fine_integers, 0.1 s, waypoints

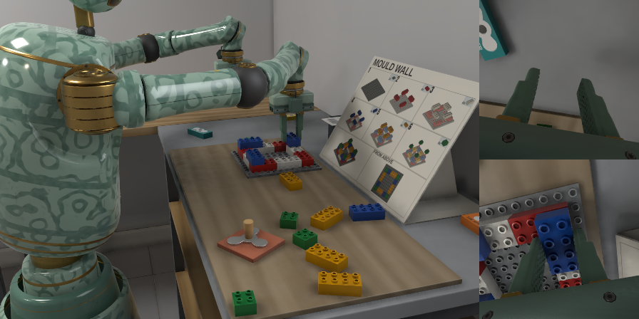R 634 1 59, 0 0 -100, 99 -13 0, 30. L 575 284 112, 0 -1 -100, 99 -14 1, 41. Base. Camera 63 -1149 459, 32 88 -34, 93 -35 -3
63446,97,5879,23651,20663,-40,3045,57518,28378,11156,23606,20596,-36,4147,0,0,0

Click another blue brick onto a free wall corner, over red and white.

63517,284,5479,23794,20556,-66,146,57566,28317,11223,23687,20709,33,4147,5,30,4
